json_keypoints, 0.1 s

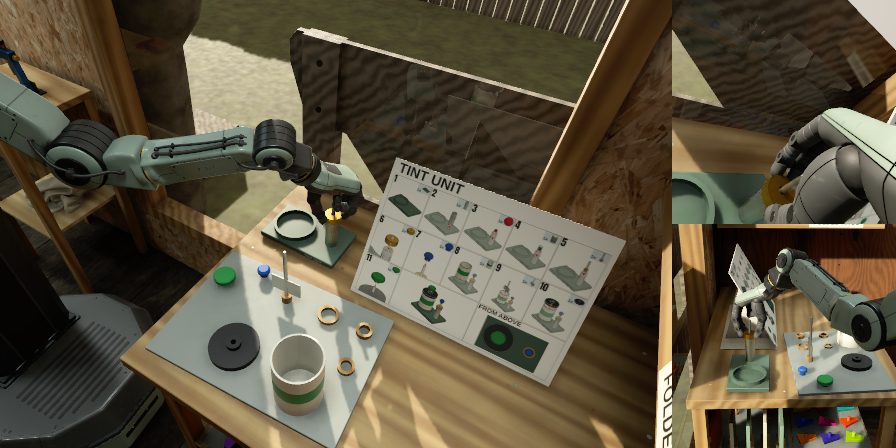R 742 363 112, 2 3 -100, 63 78 4, 29, tips 17 30 148, 31 78 150, 8 79 149, -13 49 70. Camera 1011 -292 770, -26 67 -70, 91 41 5
{"arm": {"points": [739.9, 359.3, 232.4, 727.1, 344.4, 111.5, 757.7, 382.2, 113.4], "thumb": [17.0, 30.4, 148.5], "index": [31.4, 77.7, 150.0], "middle": [7.7, 78.5, 149.4], "ring": [-13.4, 49.4, 70.3]}}

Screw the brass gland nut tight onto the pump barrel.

{"arm": {"points": [739.4, 361.0, 232.2, 730.5, 353.4, 111.7, 756.8, 373.3, 113.0], "thumb": [23.1, 56.3, 141.0], "index": [28.8, 64.5, 146.1], "middle": [7.4, 67.6, 145.5], "ring": [-13.3, 50.0, 68.2]}}
